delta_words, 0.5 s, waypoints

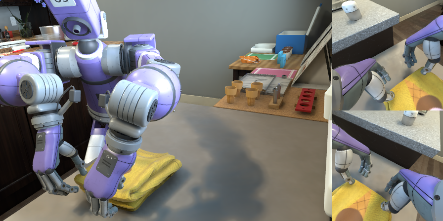R -226 363 523, 41 88 24, -34 40 -85, 30, tips 15 24 124, 21 69 125, 4 69 125, -13 70 122. L -135 362 466, 2 88 48, 60 -39 70, 30, tips 15 -24 124, 21 -70 126, 4 -70 126, -13 -70 122. Base. Camera 442, -2 36 93, 100 5 0

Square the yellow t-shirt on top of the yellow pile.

R left 2 up 38 near 4 tipnear 10 tipleft 6 open 1t500500500i500499500m500499500r500499500 L left 1 up 38 near 4 tipnear 10 tipleft 6t500500500i500500500m500500500r500501500 B500500500
